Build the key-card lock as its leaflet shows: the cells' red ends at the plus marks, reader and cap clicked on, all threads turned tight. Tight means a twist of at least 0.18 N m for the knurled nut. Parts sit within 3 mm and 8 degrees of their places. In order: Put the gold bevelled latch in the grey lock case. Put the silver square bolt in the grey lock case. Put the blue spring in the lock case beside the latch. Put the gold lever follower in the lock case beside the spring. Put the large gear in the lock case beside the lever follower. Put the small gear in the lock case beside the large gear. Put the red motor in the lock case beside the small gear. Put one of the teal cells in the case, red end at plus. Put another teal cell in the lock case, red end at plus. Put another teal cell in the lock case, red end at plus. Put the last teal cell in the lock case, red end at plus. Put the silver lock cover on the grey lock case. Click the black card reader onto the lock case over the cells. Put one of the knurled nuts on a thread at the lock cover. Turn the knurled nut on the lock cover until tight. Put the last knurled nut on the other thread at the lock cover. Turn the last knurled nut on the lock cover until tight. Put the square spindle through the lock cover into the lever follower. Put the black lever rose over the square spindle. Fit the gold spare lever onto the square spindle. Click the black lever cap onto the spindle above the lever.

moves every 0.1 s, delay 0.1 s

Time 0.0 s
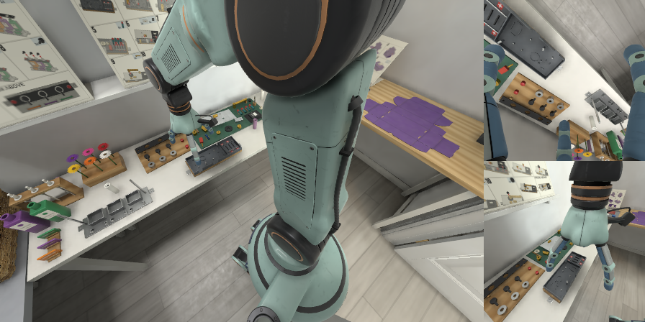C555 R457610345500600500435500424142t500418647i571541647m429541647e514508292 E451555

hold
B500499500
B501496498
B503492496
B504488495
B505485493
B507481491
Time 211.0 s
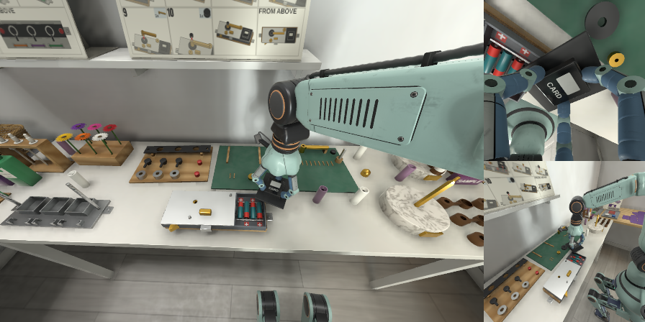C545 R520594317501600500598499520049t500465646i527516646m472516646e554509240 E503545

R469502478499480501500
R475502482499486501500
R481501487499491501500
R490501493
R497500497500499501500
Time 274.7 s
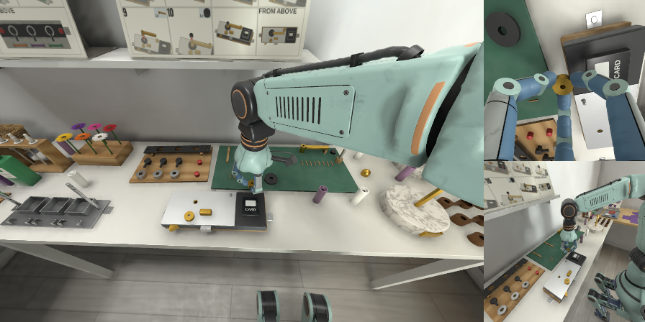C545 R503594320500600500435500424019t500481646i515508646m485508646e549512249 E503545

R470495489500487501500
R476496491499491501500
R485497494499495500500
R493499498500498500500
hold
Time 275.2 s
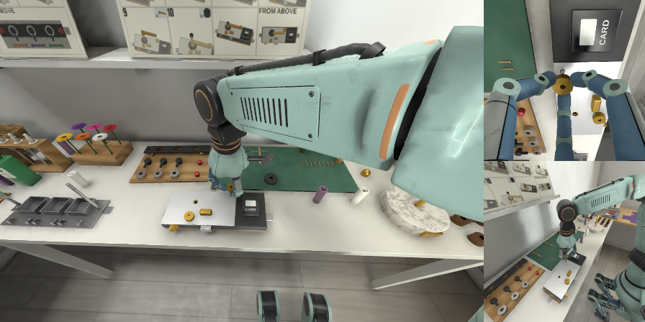C545 R492592316500600500447500415019t500481646i515508646m485508646e546513251 E503545

R500500500500500501500
hold
hold
R500501500t500511494i490492494m510492494
R500503500
R500504500
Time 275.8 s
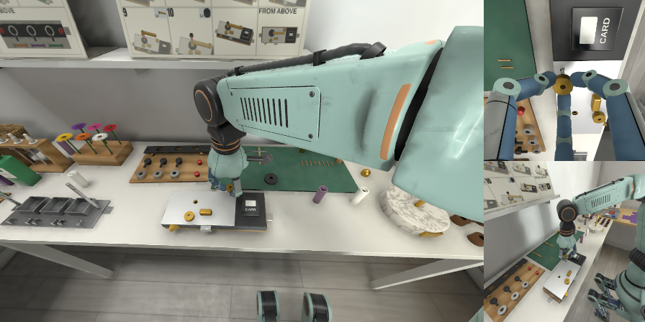C545 R492592316500600500447499415019t500481646i515508646m485508646e546513251 E503545

R500504500
R500505500
R500505500
R500504500
R500504500
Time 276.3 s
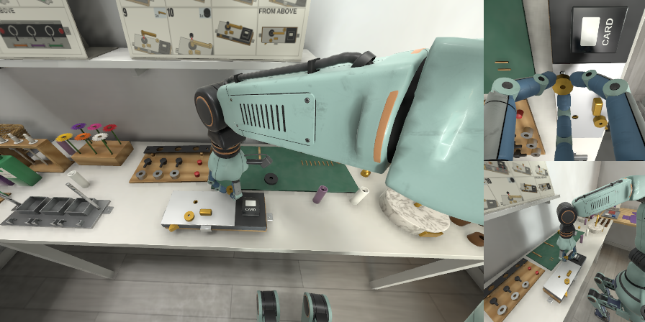C545 R492595316500600500447499415019t500481645i515508646m485508646e546513251 E503545

R499504500
R500504500
R500504500
R500503500
R500502500
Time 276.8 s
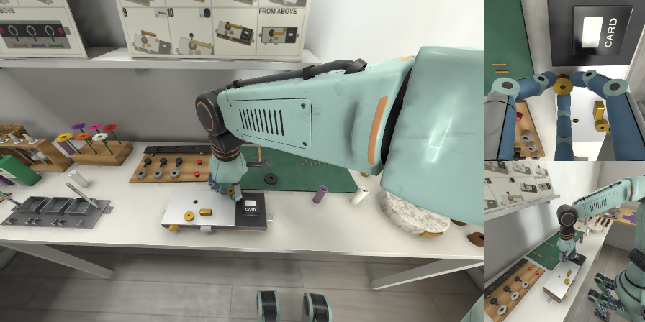C545 R492597316500600500447499415019t500481645i515508646m485508646e545513252 E503545

R500502500
hold
R500501500
R500501500
R500501500
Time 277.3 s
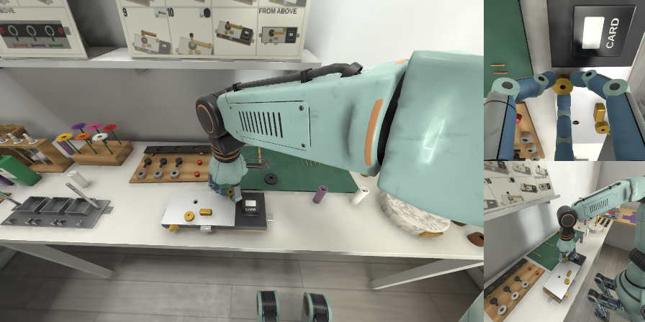C545 R492598316500600500447499415019t500481645i515508646m485508646e545513252 E503545

R500502500
R500502500
R500502500
R500503500
hold
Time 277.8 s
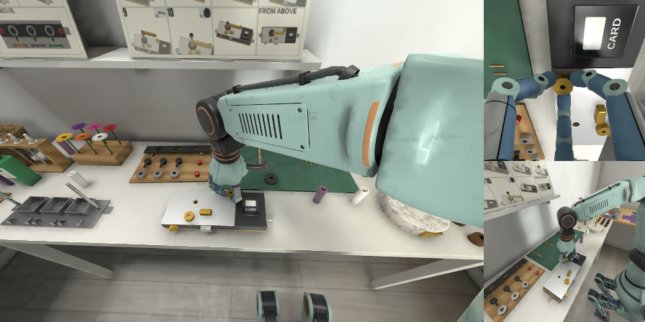C545 R492599316500600500447499415019t500481645i515508646m485508646e545513252 E503545

hold
R500500500t500511496i490492495m509491495
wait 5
R499501500500524500500
R499501500500548500500
R499501501500556500500
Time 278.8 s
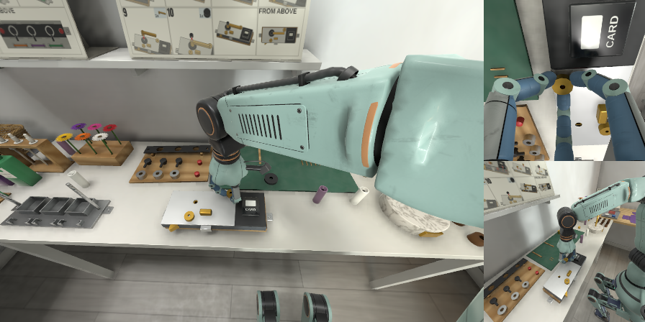C545 R491599316500600500428500431019t500480646i515507646m485508646e545513252 E503545

R500502501499557500500
R500502501499557500500
R500501501500558500500
R500501500500558500500
R500502500500558500500
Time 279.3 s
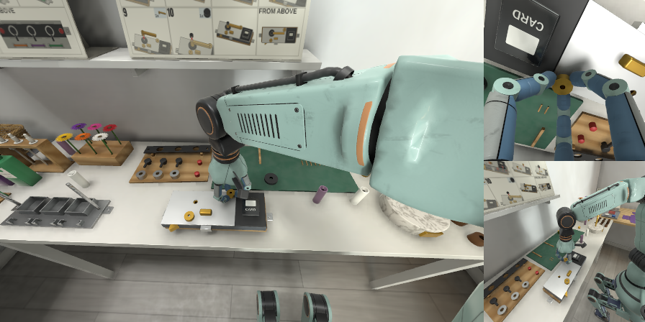C545 R491599317500600500405500531019t500480646i515507646m485508646e545513253 E503545

R500502500500557500500
R500501500500557500500
R501501500500558501500
R501502500500558501500
R500502500500557500500
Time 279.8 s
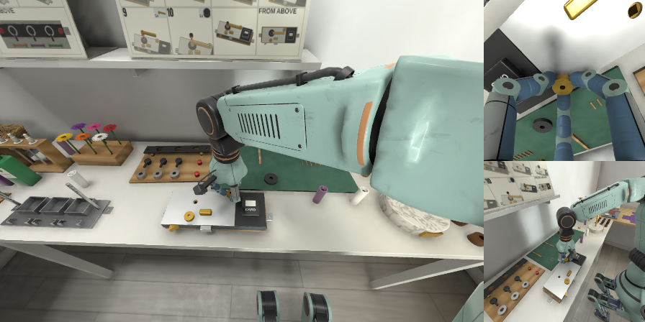C545 R492599317499600500482500598019t500481646i515508646m485508646e545513252 E503545

R500502500499557500500
R500502499500557500500
R500502499500558500500
R500502499500558500500t500512494i491492494m510491494
R500502499500558500500
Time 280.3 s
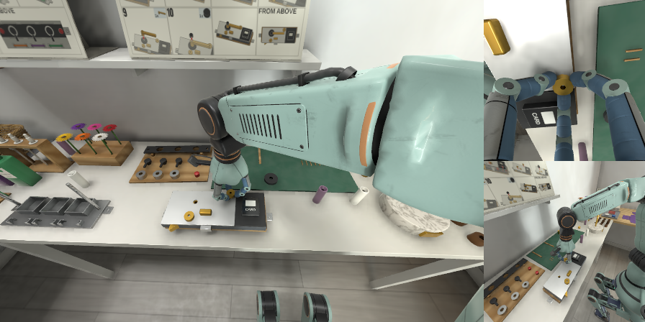C545 R492599317499600500578500562019t500481646i515508646m485508646e545513252 E503545

R500502499500557500500
R500501499500557500500
R499501499500558500500
R499502499500554500500
R499501500500534500500
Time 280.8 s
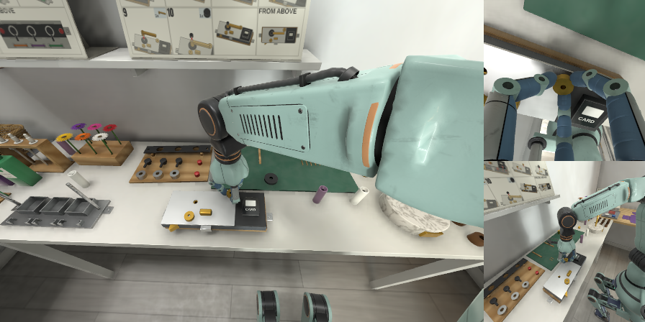C545 R492599317500600500592500461019t500481645i515508646m485509646e545513252 E503545

R500501500
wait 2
Rt500506498i495496498m505495498
Rt500501500i499500500m501500500
Rt500498500i502501500m498501500
Rt500498500i502501500m498501500
hold
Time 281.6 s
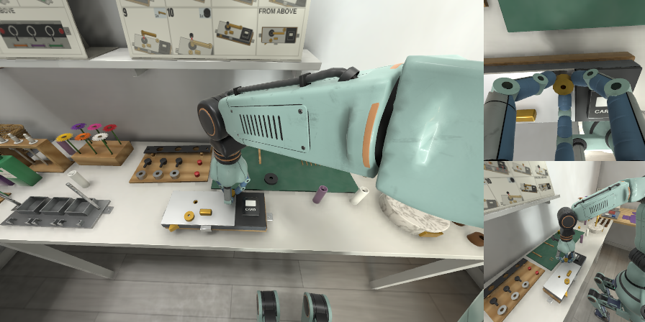C545 R492600317500600500582500443023t500479646i517509646m484510646e545513252 E503545

hold
R499498500
R498494501
R499492501t500501500
R500491500
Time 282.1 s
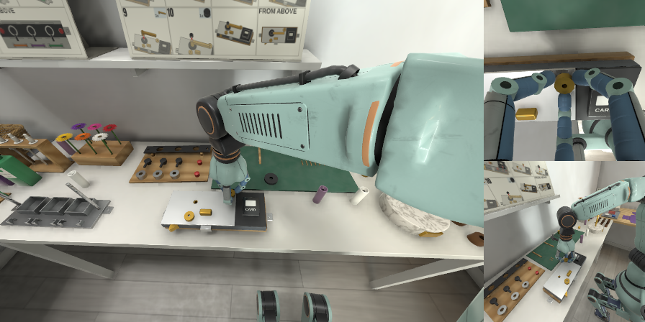C545 R492598317500600500583500444025t500479646i518509647m483510646e545513252 E503545

R500493500
Rt500499500i502501500m498501500
Ri502502500
Rt500498500m497501500
hold
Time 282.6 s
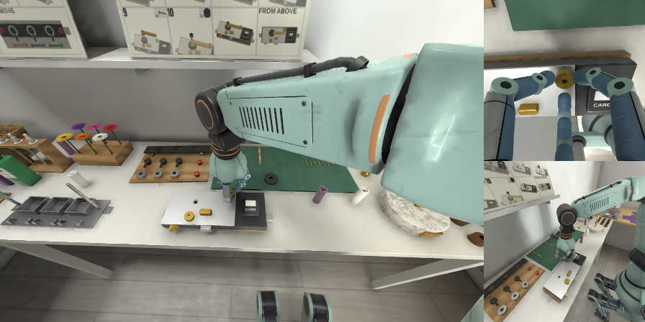C545 R492596317500600500583500444028t500478646i520511646m481511646e546513252 E503545

R500500500500487500500t500503501i496498500m504498500
R500500500500464500500m504498500
R500500500500448500500t500504500i496498500m504498500
R500500500500442500500t500501500m501499500
R500500500500441500500t500505498i494497498m505497498
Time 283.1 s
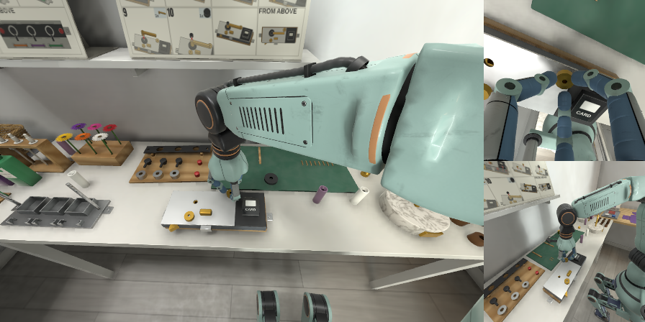C545 R492596317500600500600500509021t500481647i516509647m484509646e546513252 E503545

R500500500500441500500t500503500i498499500m502499500
R500500500500441500500t500503499i496498498m504498498
R500500500500441500500t500498501i501501501m498501501
R500500500500442500500t500503499i495498498m504498498
R500500500500441500500t500499501i502501501m498501501
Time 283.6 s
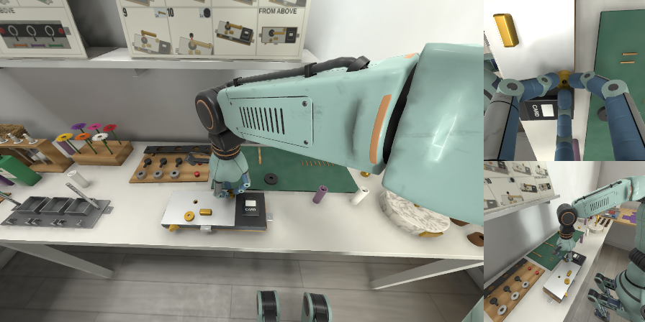C545 R492596317499600500537500593014t500484646i512507646m487508645e546513251 E503545

R500500500500441500500t500503499i497498499m503498499
R500500500500442500500t500499501i503501502m498501502
R500500500500442500500i502501501
R500500500500441499500
R500500500500441499500
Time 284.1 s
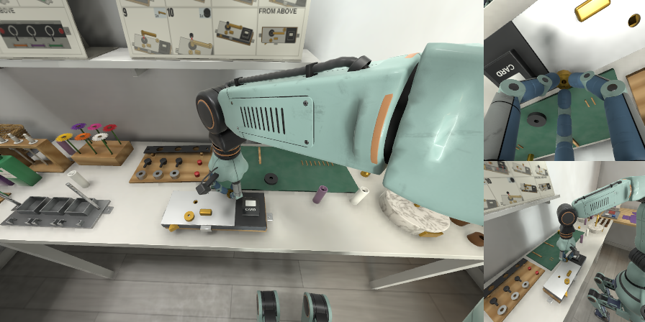C545 R492596317499600500433500575015t500484647i513508646m486508647e546513252 E503545

R500501500500441500500
R500500500500441500500
R500500500500441500500
R500500500500441500500
R500500500500441500500
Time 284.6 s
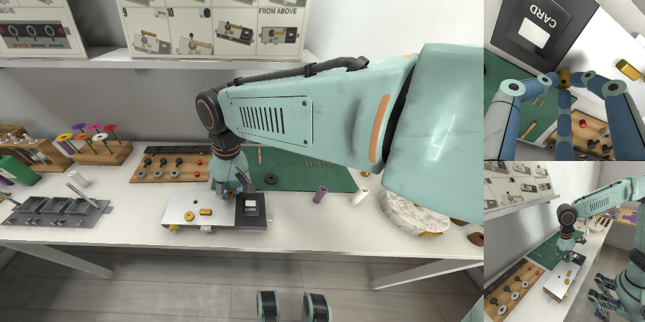C545 R492596317499600500404499474015t500484647i514508647m486508647e546513252 E503545

R500500500500441500500
R500500500500441500500
R500500500501441500500
R500500500501441500500
R500500500500441500500
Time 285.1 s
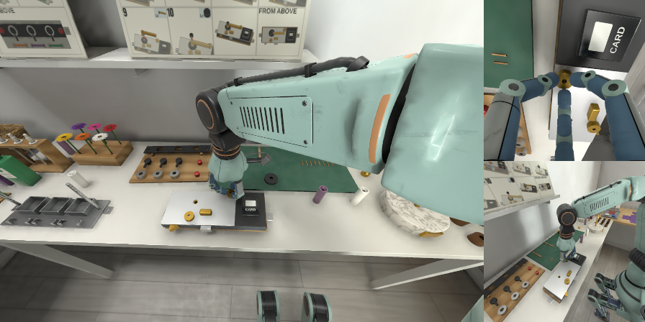C545 R492596317499600500480500402015t500484647i514508647m486508647e546513252 E503545

R500500500500440500500
R500502500500454500500
R500505500500479500500
R500506500500508500500
R499506500500536500500
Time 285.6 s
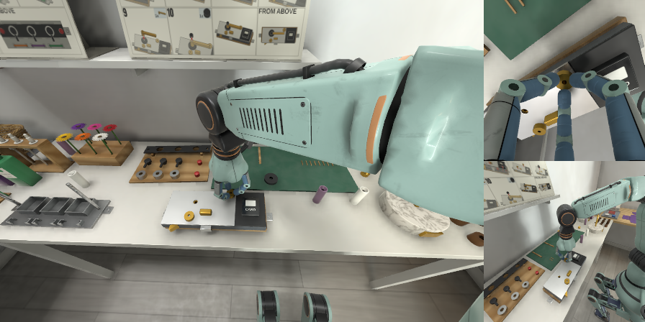C545 R492597317499600500536500407015t500484647i513507646m486508647e545513252 E503545

R499505500500553500500
R499505500500559500500
R499505500500560500500i500501502
R499505500500560500500
R500505501499561500500i501502503
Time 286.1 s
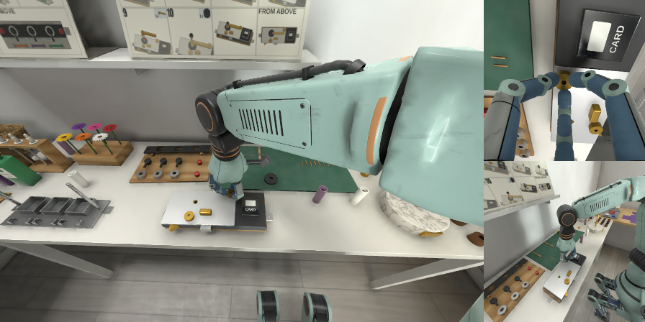C545 R492597317500600500438500422015t500484647i513507646m486508647e545513252 E503545

R500506501499560500500
R499506501500560500500i501503502m500500499
R499506501500560500500i502503502m500499499
R500506501500560500500t500500499
R500506501500560500500i502504503
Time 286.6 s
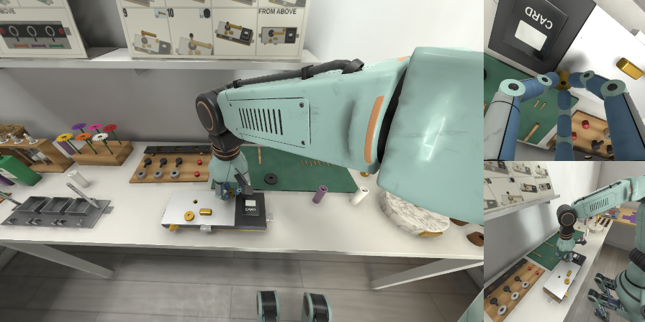C545 R492597317499600500402499520015t500484647i513506646m486508646e545513252 E503545

R500506500500561500500
R500506500500561500500i503505503
R500506501500561499500t500501499i499500500m503499499
R501506501499560499500t500505498i495497497m507496496
R501506500499560500500t500507497i492496496m510495495
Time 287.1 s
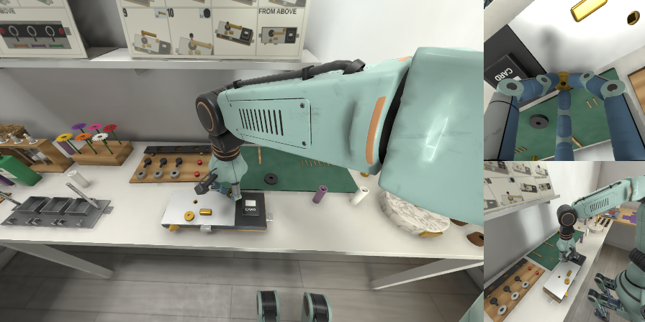C545 R491597317499600500475500597014t500485645i512506645m486508646e545513252 E503545

R501505499500560500500i490496496m510494495
R501505499500560499500t500505498i489496495m510493495
R500505499499561499500t500505498i488495495m511492494
R500505499499561500500t500506497i487495494m512492493
R500505499499561500500
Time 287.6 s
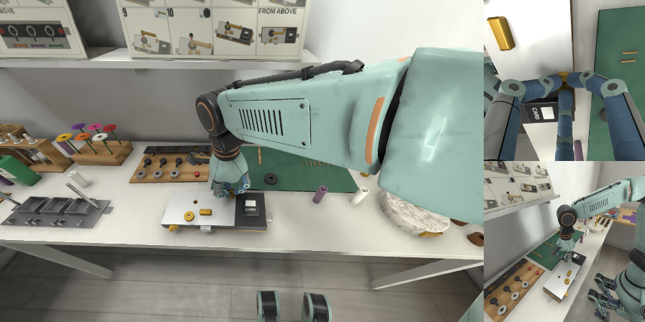C545 R492597317499600500575500566011t500488644i513505645m487509645e545513252 E503545

R500505499499560500500i488495494m512492494
R499505499499559500500m511492494
R499505498499560500500
R498505499499560500500
R498502499500548500500
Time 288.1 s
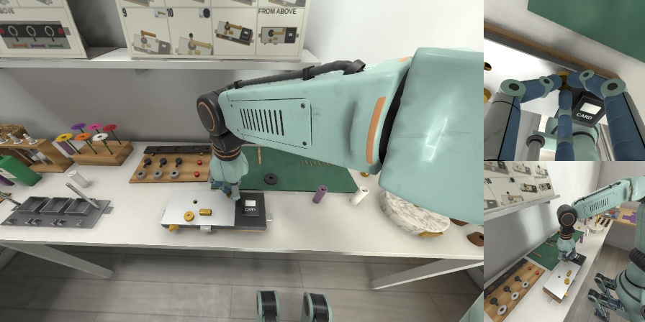C545 R492597317499600500593501462011t500488644i513505645m487509646e545513252 E503545

R498496499500524500500
R498493499t500505498i489496495
Rm509493494
Rt500492505i506505504m494503504
Rt500492504i507505504
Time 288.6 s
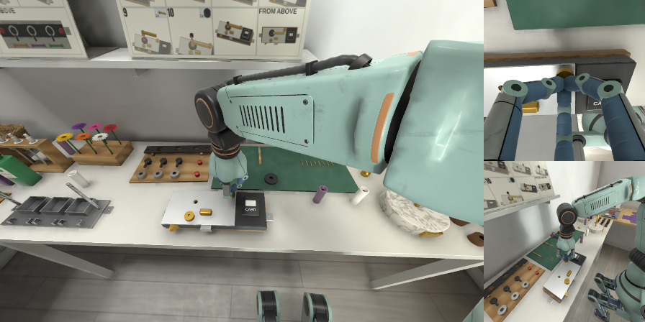C545 R492595317500600500583500444002t500490644i508504643m493504643e546513251 E503545

Rt500494503
Rm497502501
hold
hold
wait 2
R500499500500476500500
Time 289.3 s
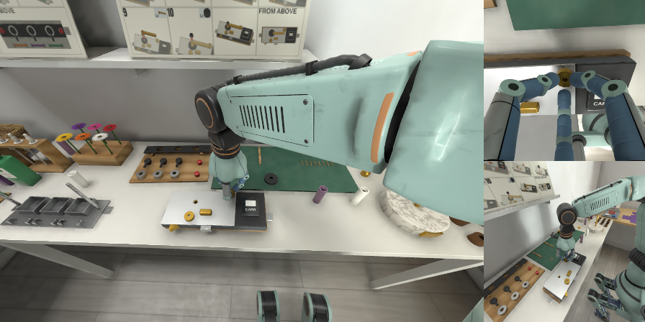C545 R492595317499600500583500444015t500484647i514508647m486508646e546513251 E503545

R500499501500451500500
R500499501500442500500
R500500500500441500500
R500500500500441500500
R500500500500441500500
